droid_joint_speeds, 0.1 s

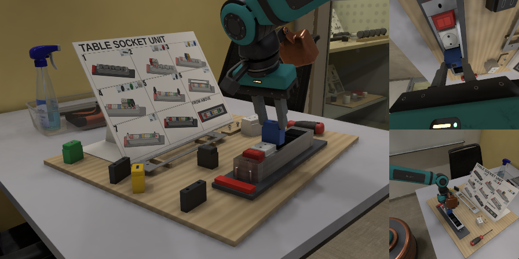R joints -9 2 110 -24 63 79, 688 19 120, 19 -34 -92, 87 50 0, 34. Camera 61 414 335, 90 -32 -30, -35 -94 -3

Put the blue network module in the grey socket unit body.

[-0.01, 0.03, 0.04, -0.01, -0.07, 0.00, 1.00]
